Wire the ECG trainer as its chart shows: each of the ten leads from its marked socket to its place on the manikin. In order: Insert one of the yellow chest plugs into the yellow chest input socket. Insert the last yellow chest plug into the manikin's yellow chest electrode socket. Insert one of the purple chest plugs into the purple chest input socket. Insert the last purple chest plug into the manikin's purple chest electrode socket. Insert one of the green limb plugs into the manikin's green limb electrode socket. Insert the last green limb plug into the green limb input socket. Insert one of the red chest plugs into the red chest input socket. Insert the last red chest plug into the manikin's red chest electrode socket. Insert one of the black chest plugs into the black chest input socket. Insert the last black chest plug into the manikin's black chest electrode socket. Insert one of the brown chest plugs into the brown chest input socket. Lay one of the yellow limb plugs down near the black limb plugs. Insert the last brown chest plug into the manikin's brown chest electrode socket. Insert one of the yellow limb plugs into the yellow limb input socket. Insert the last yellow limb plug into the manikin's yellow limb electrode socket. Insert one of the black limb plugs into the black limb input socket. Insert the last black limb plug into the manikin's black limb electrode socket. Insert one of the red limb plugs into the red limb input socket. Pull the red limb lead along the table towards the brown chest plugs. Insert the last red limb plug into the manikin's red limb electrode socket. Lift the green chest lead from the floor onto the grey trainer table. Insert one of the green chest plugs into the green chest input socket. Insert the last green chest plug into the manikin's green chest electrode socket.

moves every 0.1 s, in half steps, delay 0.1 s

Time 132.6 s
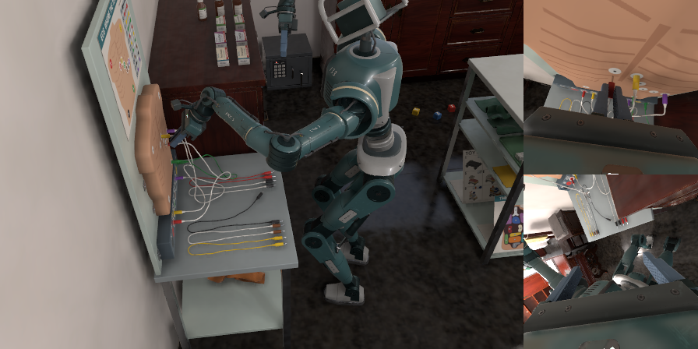C543 R503711644490580441502559580110e567667723 L411735547432573494491500600011e499704496

L488502501
L490502502
L491500500
L489500499
L487500498
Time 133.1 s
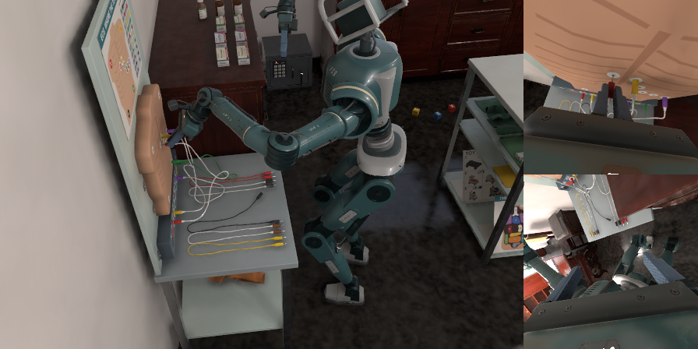C543 R503711644490580441502559580110e567667723 L408735547432574494491500600011e497704497

L487500498
L487500498
L486500497499498502500
L486500497
L484500496
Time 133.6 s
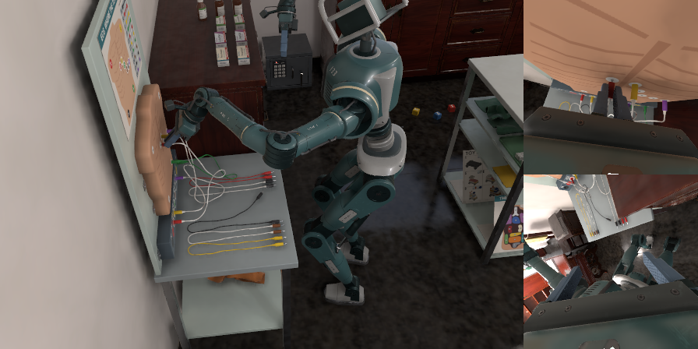C543 R504711644490580441502559580110e567667723 L406735548433574493490500600011e496704498

L480500495
L478500496
L478500496
L479500496e497490505
L478500496e498492504
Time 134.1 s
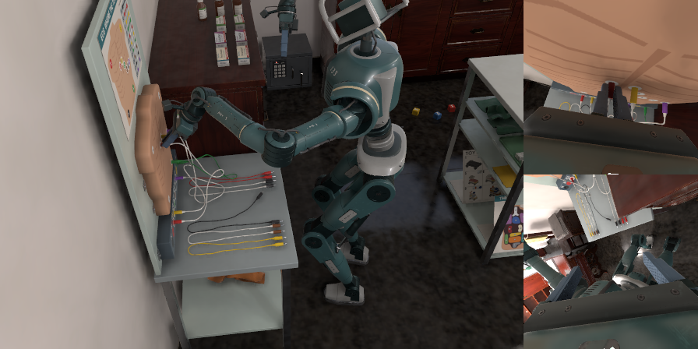C543 R504711644490580441502559580110e567667723 L405735547434575493490500600011e495703500

L496504500500500500500e500500500
L496502498501500503500
L496502500
L494502499499500502500
hold
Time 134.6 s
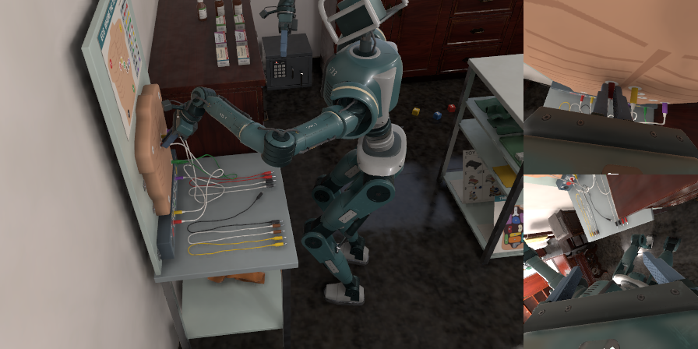C543 R503711644490580441502559580110e567667723 L405735547434575493490500600011e495703499

hold
L498502499500500500500
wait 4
L500500500
hold
hold
hold
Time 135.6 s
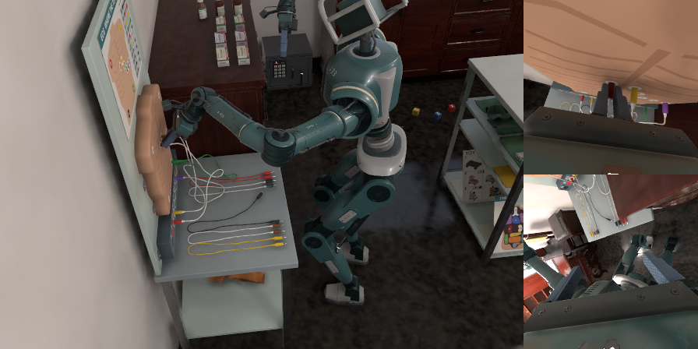C543 R503711644490580441502559580110e567667723 L405735547434575493490500600011e495703499

L500500500500500500510
L500500500500500500509
hold
hold
L503494499
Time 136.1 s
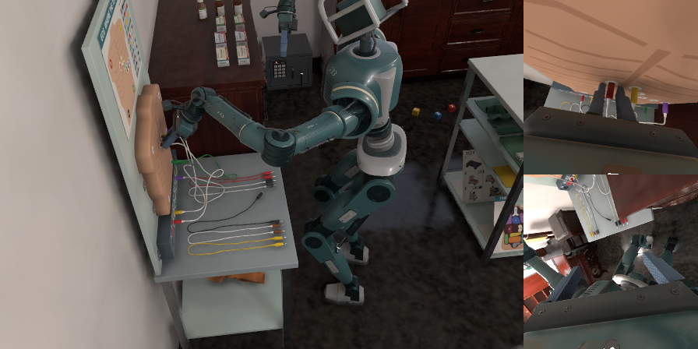C543 R503711644490580441502559580110e567667723 L405735547434575493490500600020e495703499

L512478499501500503500
L530470502
L557476506
L584490511
L608498511
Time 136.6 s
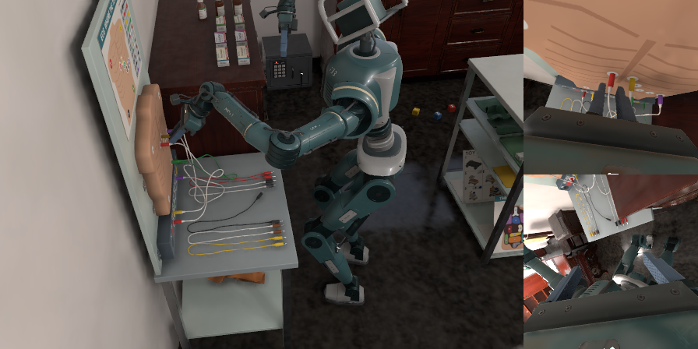C543 R503711644490580441502559580110e567667723 L419730549433574493490500600020e500703494

L622510516504496496500
L624526519514486489500
L617542520526472479500e524506483
L603556522536456473500e514500489
L587562523542446469500e503502499
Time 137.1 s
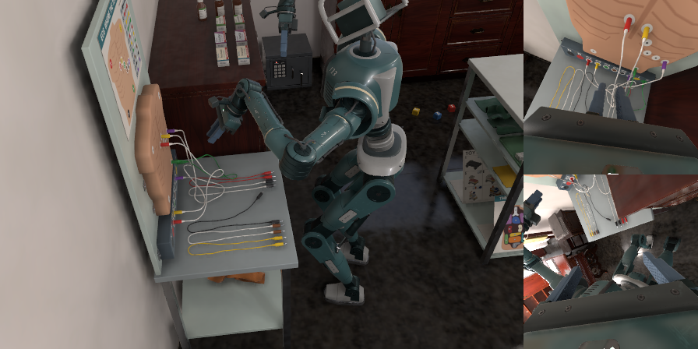C543 R503711644490580441502559580110e567668723 L446737553442581494471486595020e508705488

L573568523544436466500
L562568524540432464500
L555570525536430464500
L549568527531426464500
L545568527528422462500
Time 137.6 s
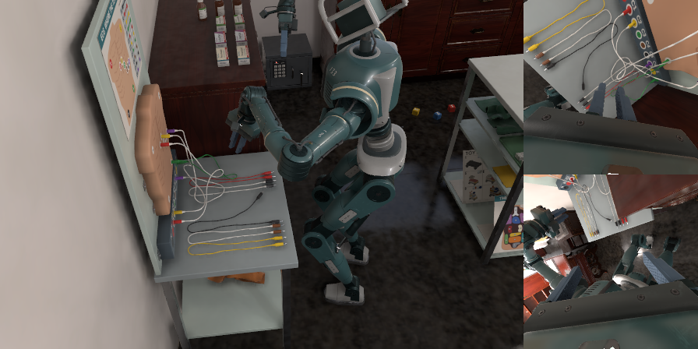C543 R503711644490580441502559580110e567667723 L463755559472596498417477551020e505708490

L543568526521422461500
L539568529517420461500e476508517
L535564529510420462500
L530562529505420462500
L530564529500418460500
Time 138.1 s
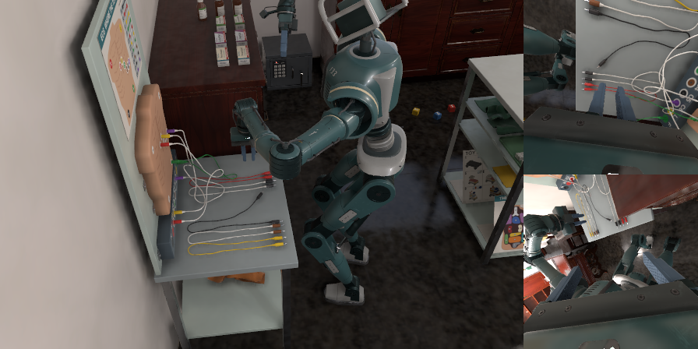C543 R503711644490580441502559580110e567667723 L473773566506600502402507480020e498711495

L529564528494418459500
L526564529489418459521
L521562530485420459500e465522539
L519562529478422458500
L515560528473428460500
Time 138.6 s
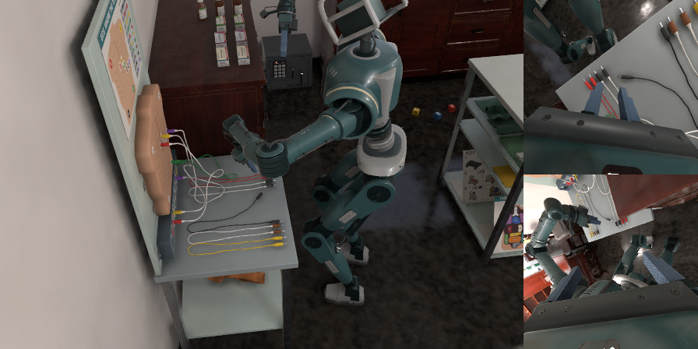C543 R503711644490580441502559580110e567668723 L480791575543590508456528415041e489718505

L514564525469430458500
L511566523465432458500
L508566520463440462500
L505564513469454469500
L501556507478470480500
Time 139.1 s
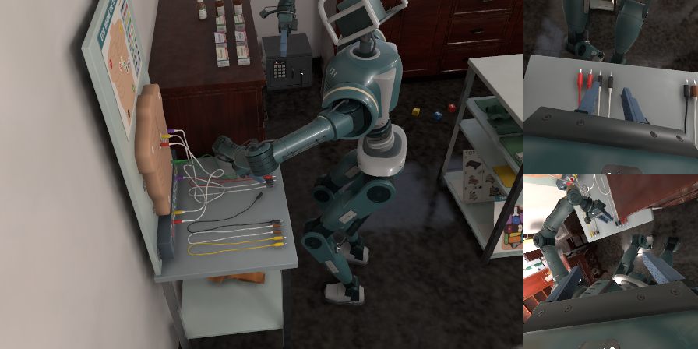C543 R503711644490580441502559580110e567668723 L482806579565575510509506401041e483729517

L500542504489486490500e494520526
L499526502496496498500
L500512500
L501504498500500500500
hold
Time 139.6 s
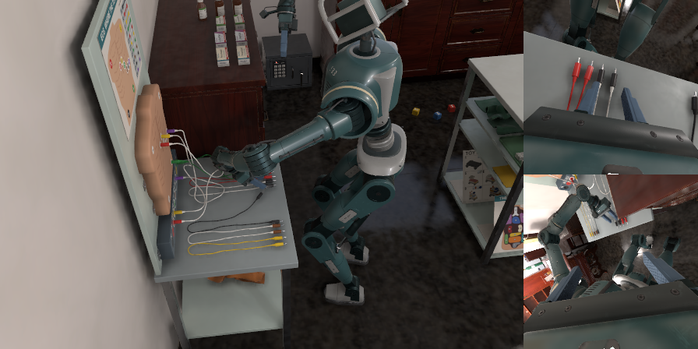C543 R503711644490580441502559580110e567667723 L482812580568573511516500401041e482733521

hold
L512500499500504500479
L523500498500506500500
L526502497501506498500
L520502496501504498500
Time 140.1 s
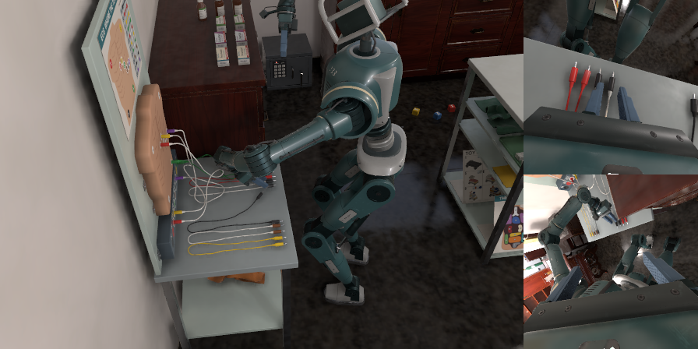C543 R503711644490580441502559580110e567667723 L487813579569572509512500401020e482733520

L512502499501504498500
L509502500
L509510500
L511518501
L506520501
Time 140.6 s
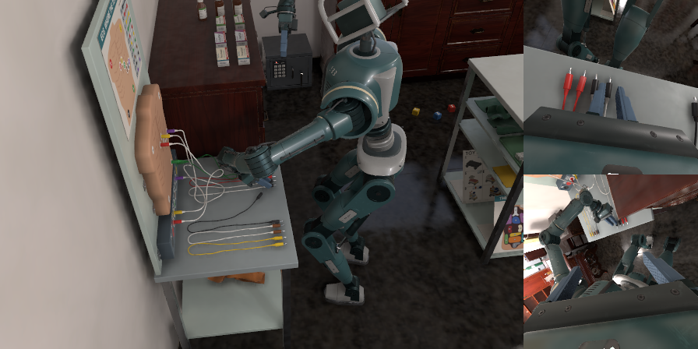C543 R503711644490580441502559580110e567667723 L489815579569572508511501401020e483734520

L502516501
hold
hold
L500502500499500502480
hold
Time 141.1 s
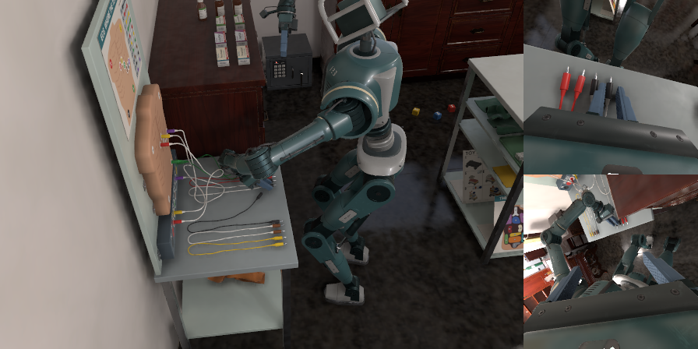C543 R503711644490580441502559580110e567667723 L489816579569572507511500401015e483735521

L500502500500500500500
hold
L499498502
L495480502
L488456501504502502500
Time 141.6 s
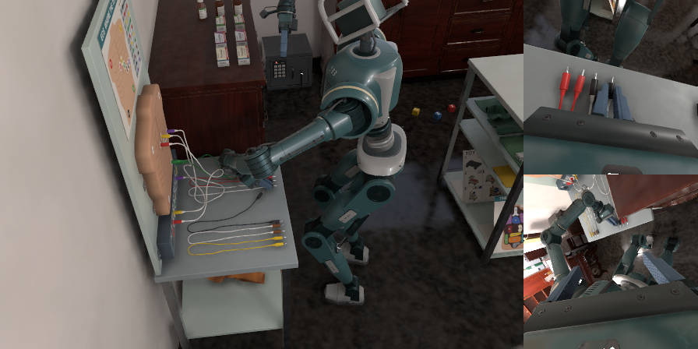C543 R503711644490580441502559580110e567667723 L488814580569572508510500401011e483735520

L470428496513512511500e500456478
L454412493522528522500e503444472
L443418489530546533500e504444475
L441436489538562541500
L444456488539572544500
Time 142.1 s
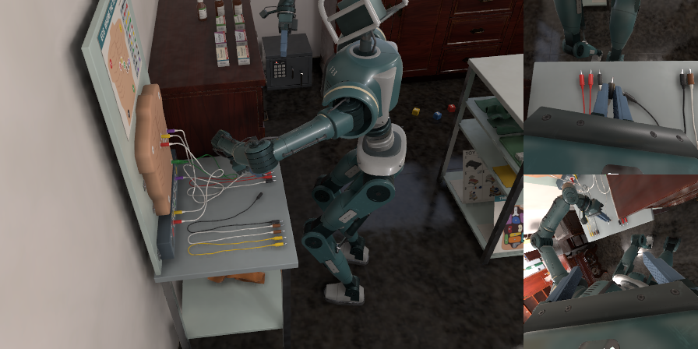C543 R503711644490580441502559580110e567667723 L477796578553585506477522405011e484722514

L449468490534576544500
L452478489529584546500
L453486490523588547500e512480481
L459492493515588546500
L461496494509588545500
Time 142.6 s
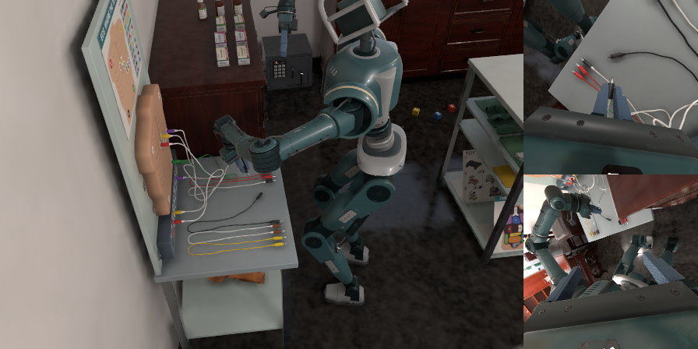C543 R503711644490580441502559580110e567667723 L463791575514599502408514463011e487717508

L463500493501592543500
L463502493495592542500
L464506496488592541500e503490495
L464508496481592542500e498490499
L463510497473590540500e496492503
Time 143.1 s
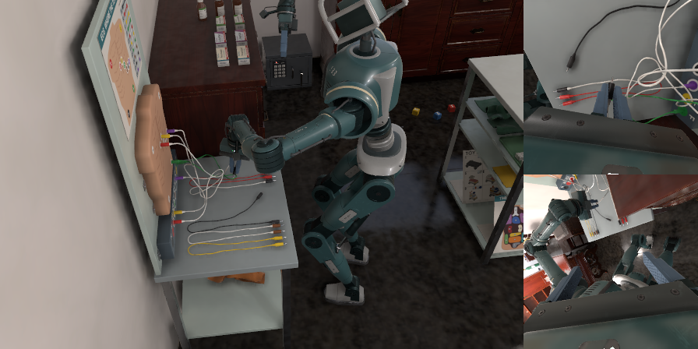C543 R503711644490580441502559580110e567668723 L455792574480598498409482537011e488715506

L462514497467588539500
L457518497463582539500
L453522497456578539500
L437526496453572537500
L419530496452564534500
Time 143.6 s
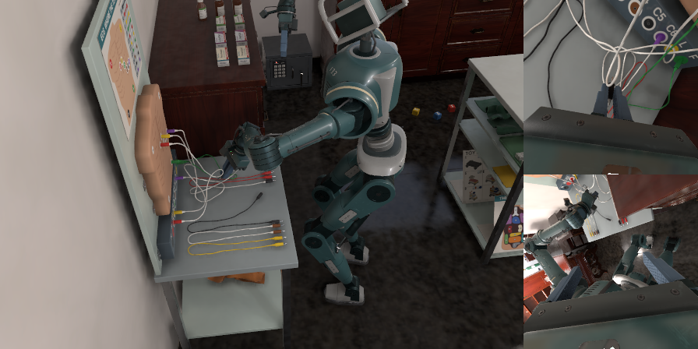C543 R503711644490580441502559580110e567667723 L440798573442581494474488596011e485717510

L397530491464544527500e477504538
Re500500500 L381524488480524517500e480516535
L384514487491510509500e488522525
L402508490e491522522
L432504493e494512517
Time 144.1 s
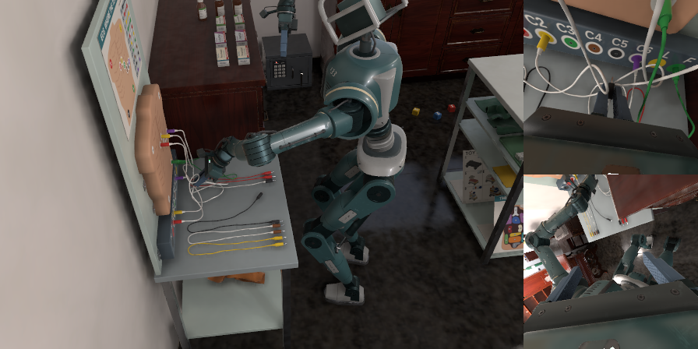C543 R503711644490580441502559580110e567668723 L414803571432573494491501600011e481721519

L460498496
L484500496
L494498499
hold
hold
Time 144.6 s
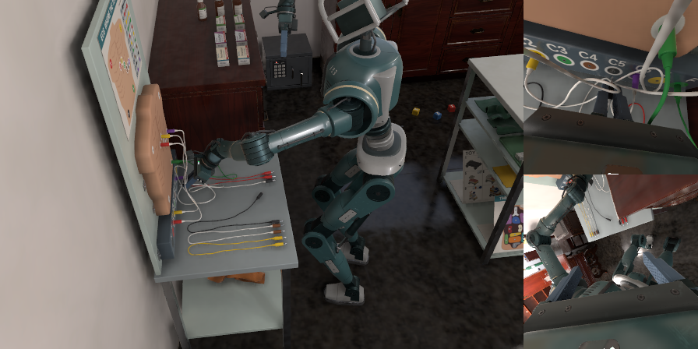C543 R503711644490580441502559580110e567667723 L409803570432573494491500600011e480721520

hold
L498500499500498500500
L494502499
L491502500501498498500
L489502499
L490500497
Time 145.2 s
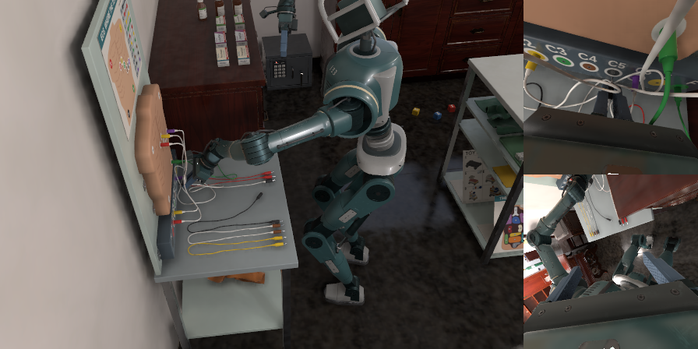C543 R503711644490580441502559580110e567667723 L407803570433574493489500599011e480721522

L490500497
L489500499
L489500499
L489500499
L487498498
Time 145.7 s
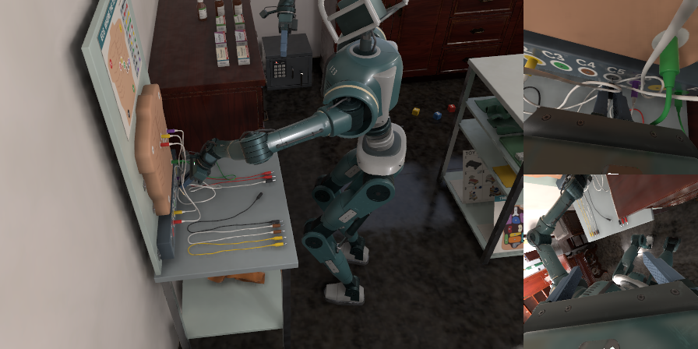C543 R503711644490580441502559580110e567667723 L405803570433574493490500599011e479722523

L486498497
L484500496
L484500496
L482500496
L479500496
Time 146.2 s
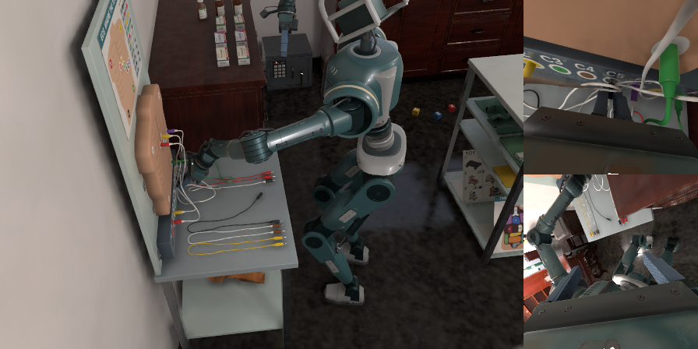C543 R504711644490580441502559580110e567667723 L404803570434574493490500599011e479722524

L476500495
L479500496
L498502499500500500500
hold
hold
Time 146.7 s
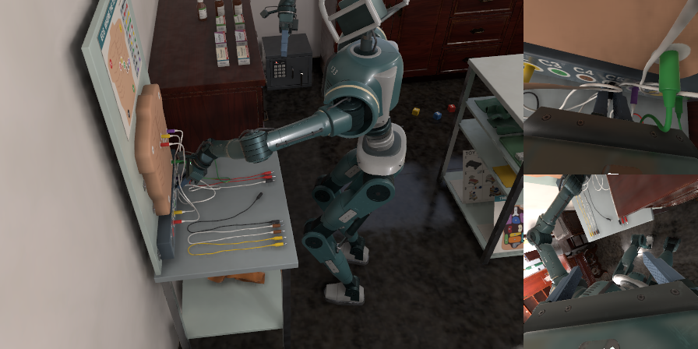C543 R503711644490580441502559580110e567667723 L403803570434574493490500599011e479722524

hold
hold
hold
L500500500
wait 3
L500500500500500500510
L500500500500500500509
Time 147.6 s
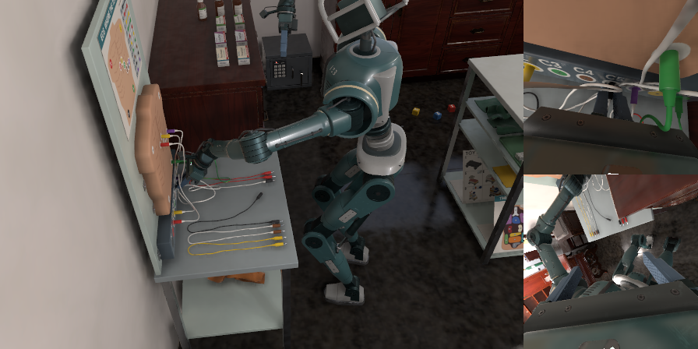C543 R503711644490580441502559580110e567667723 L403803570434574493490500599011e479722524

hold
hold
hold
L508486502
L523472503
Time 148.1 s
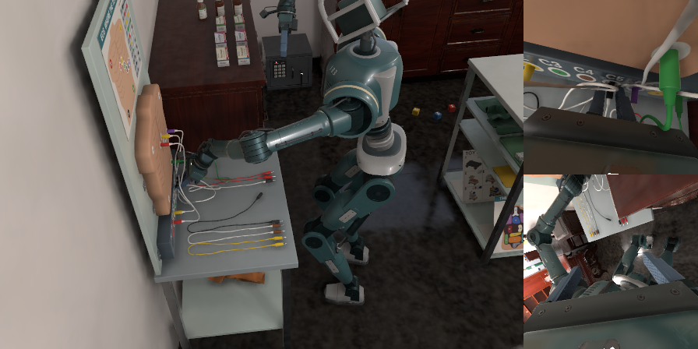C543 R503711644490580441502559580110e567667723 L404802570433574493490500599020e479721523

L549472504
L574482508501500498500
L604486511502500492500
L624484515502500487500
Re500500500 L635484516502500483500e518480469
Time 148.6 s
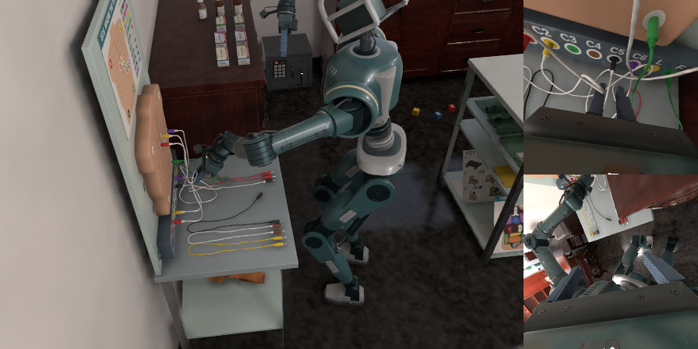C543 R503711644490580441502559580110e567667723 L425796572437577494490499600020e484717513

L640486516503500477500
L639488518504498469500
L636488518508494462500
L624490519516478454500
L610494517524456452500
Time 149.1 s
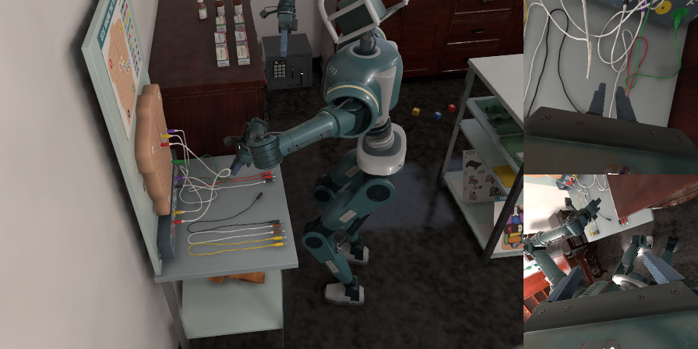C543 R503711644490580441502559580110e567667723 L460792576461592497483496598020e487714508

L589498515527434451500e504502491
L572502513524420452500e503504495
L552504512518410455500e500510500
L539506511512408459500e500514500
L530506511504406460500e497514505
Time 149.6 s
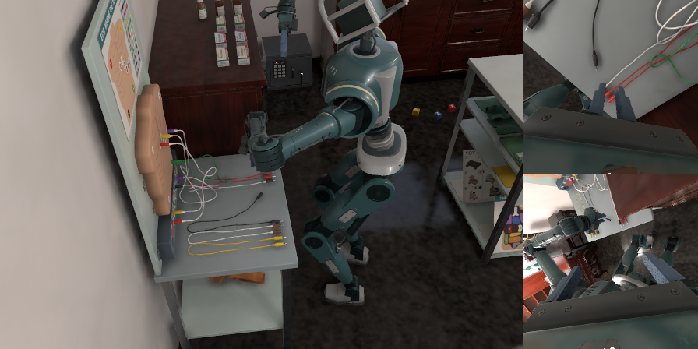C543 R503711644490580441502559580110e567667723 L479793579504600503416502554020e488716506

L526508511499406462500e496514509
L520508510492406462500e494510508
L515510510486406462500e491514513
L513510511481408462500e490514515
L511510510476410463521e489510517
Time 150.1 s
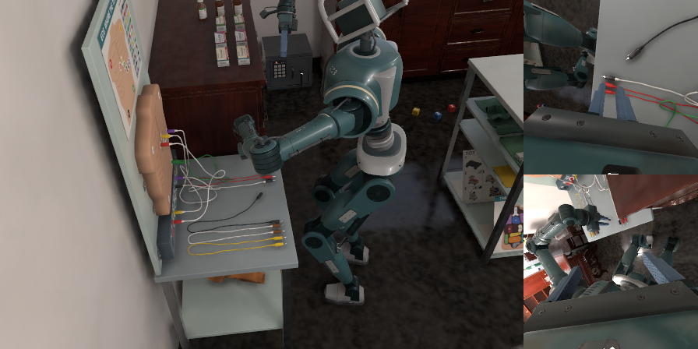C543 R503711644490580441502559580110e567667723 L483794582531595507408532479020e486719509

L507514508469412463500
L504516511463412462500
L501520512459414462500
L499522511456418463500e484516532
L497528510453422463500e485518535
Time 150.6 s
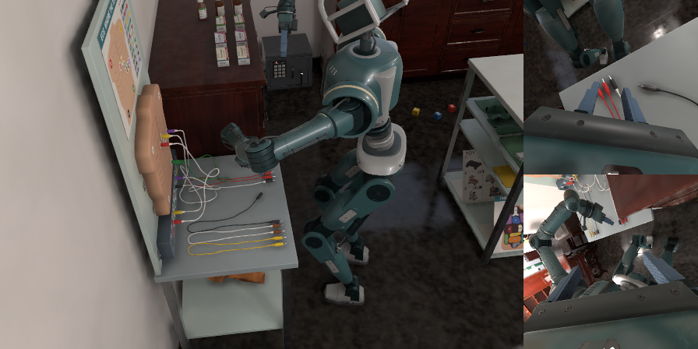C543 R503711644490580441502559580110e567667723 L484800585557581511473531409041e483723516

L496534507451426464500e487524536
L497542505454438471500e486524538
L497546505464454478500
L498540504478474487500
L500530500491490496500
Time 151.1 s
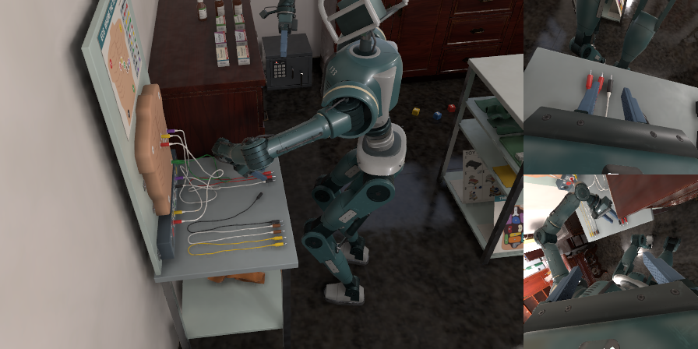C543 R503711644490580441502559580110e567667723 L484809586569572512517501401041e480730525

L500516500
L500506500
hold
hold
L504500504511500501460
L509500509522500504500
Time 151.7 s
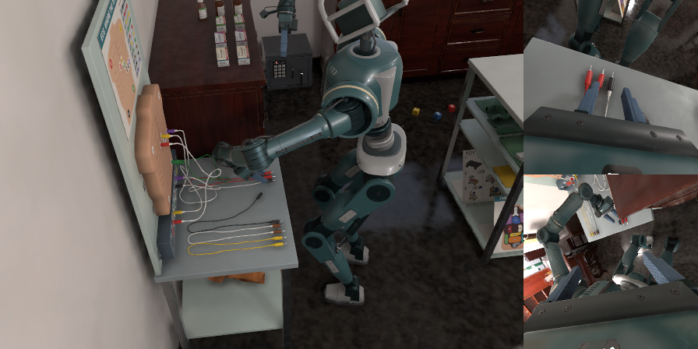C543 R503711644490580441502559580110e567667723 L484811587568572514518503402041e480731525

L518500513537502507500
L522500515547502510500
L520500514541500507500
L513502511529500505500
L505506507516500504500
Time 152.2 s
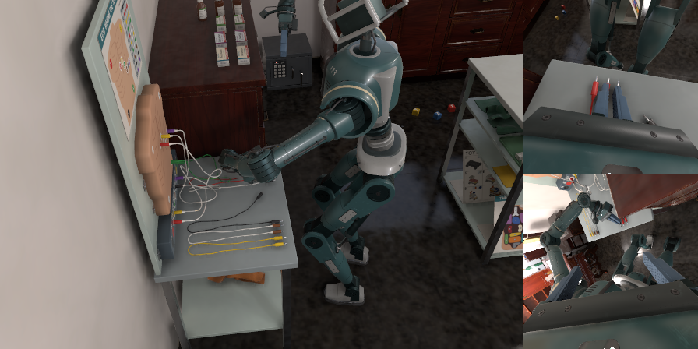C543 R503711643490580441502559580110e567667723 L488811590564568536517533407000e486735514

L504512502
L500512500
L501508498
L500506496
L501506494
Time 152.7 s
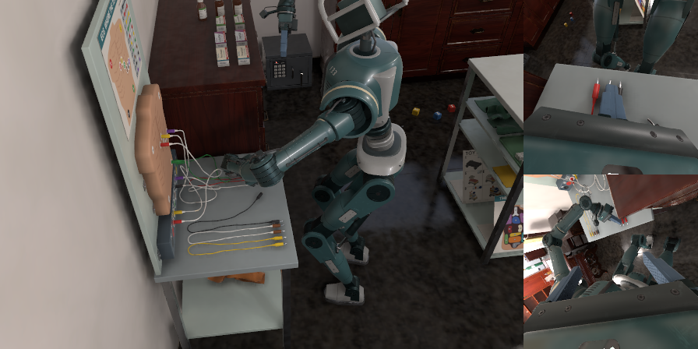C543 R503711644490580441502559580110e567667723 L489814590564566539516538409000e487737514

L502504492
L502502492
hold
hold
L499490502
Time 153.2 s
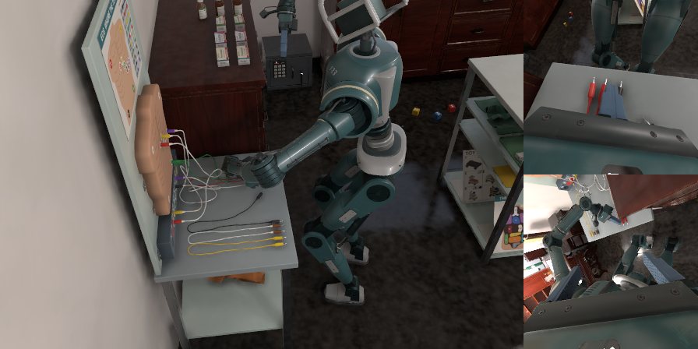C543 R503711644490580441502559580110e567667723 L489814589564566539516538409000e487737513

L499482502497500501540e496486500
L492484498487500498500e488480512
L488494492474500494500
L479498488462500492500
L477498484455500491500
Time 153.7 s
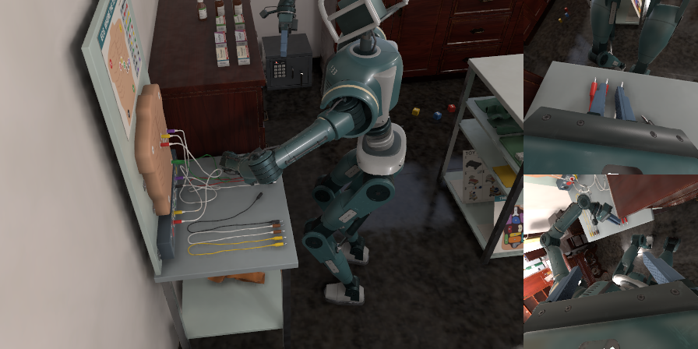C543 R503711644490580441502559580110e567667723 L487812588565569530517526405027e484733518

L482496487462500492500
L489498490473500496500
hold
hold
hold
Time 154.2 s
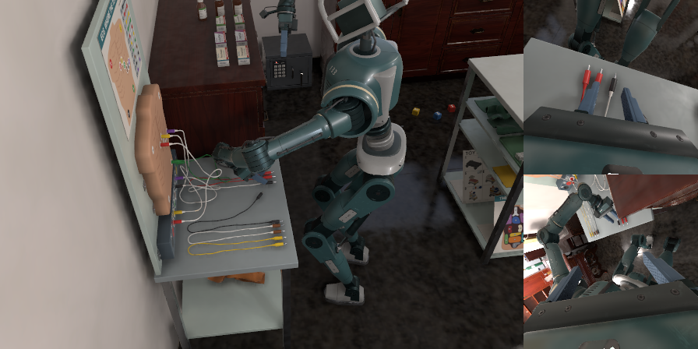C543 R503711644490580441502559580110e567667723 L484811585568572512517501402040e480731524

L511504496498506499479
L521508495498512499500
L520508496500512500500
L513508497500508500500
L510514498
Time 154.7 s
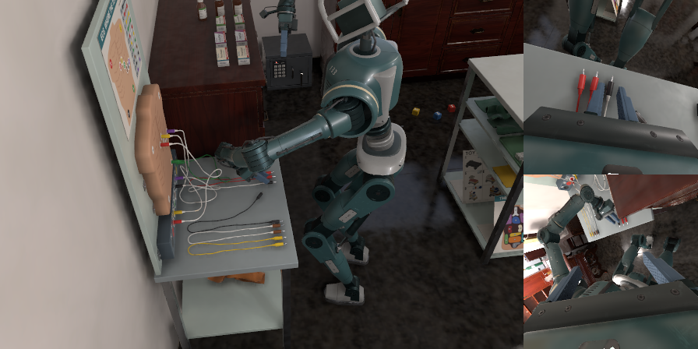C543 R503711644490580441502559580110e567667723 L487812584569572507511500401019e480732525

L511520501
L506520501e499506506
L502516501e496500509
L500508500e497500505
Le499500502
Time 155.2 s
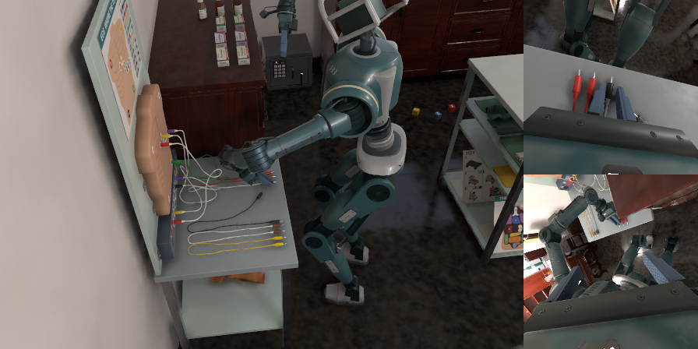C543 R503711644490580441502559580110e567667723 L489816584570572507510500401019e480733527

hold
hold
L500504500499500502481
hold
hold
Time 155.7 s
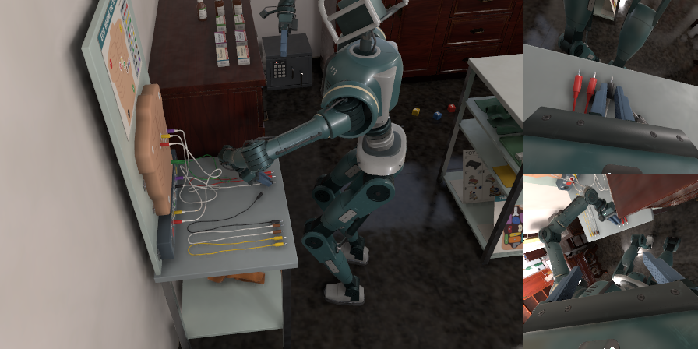C543 R503711644490580441502559580110e567667723 L488816585569572507510500401012e480733527

hold
L501492498
L499472497
L494438499505506503500
L491406500512514508500
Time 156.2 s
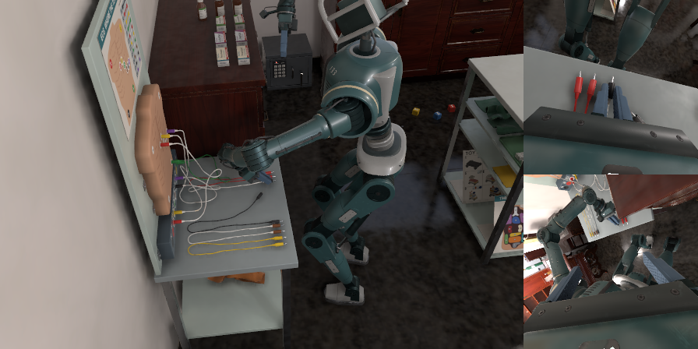C543 R503711644490580441502559580110e567667723 L488810584568573506509501400011e480730524

L487390500522530520500
L486390497532546529500
L484402496538560537500e515438461
L482416496539570539500e515444470
L480430499536576540500
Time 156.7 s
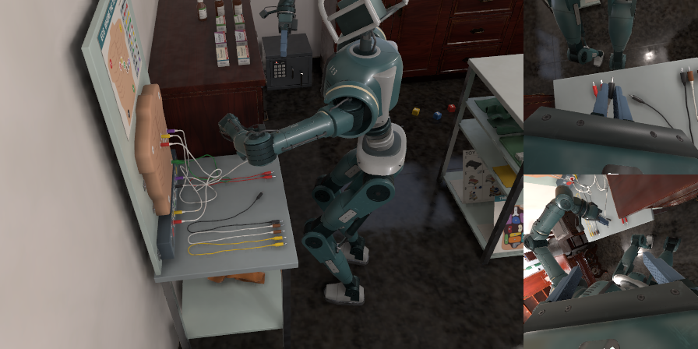C543 R503711644490580441502559580110e567667723 L484784583548588504462525411011e483714514

L479440498530578539500
L474446498524582541500
L472450497520586541500
L470456498514588540500e508470493
L465460498506588541500
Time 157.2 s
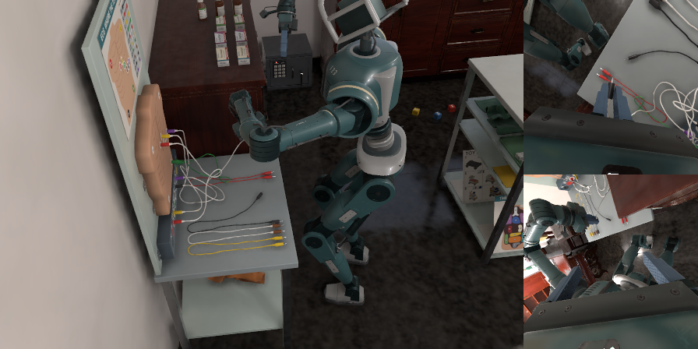C543 R503711644490580441502559580110e567667723 L476769583511599500403511478011e486707510

L462462499500588540500
L462466499494586539500
L455468500488586538500
L451468500480588539500e502476505
L446468500474586539500e501474507
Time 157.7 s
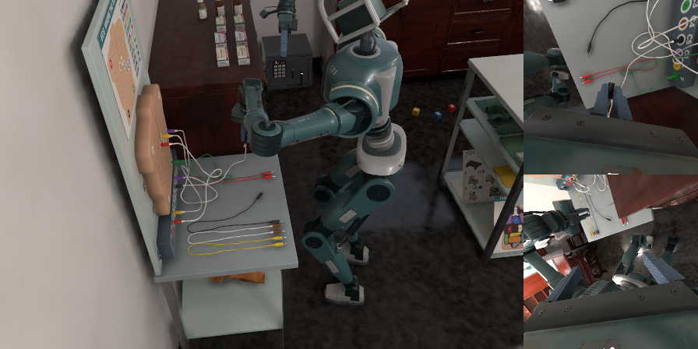C543 R503711644490580441502559580110e567667723 L464760583474596497419480556011e487701510

L442470500468584538500e500478509
L433474500462580537500
L422474499457574537500
L410476498458564535500
L394480494462552532500
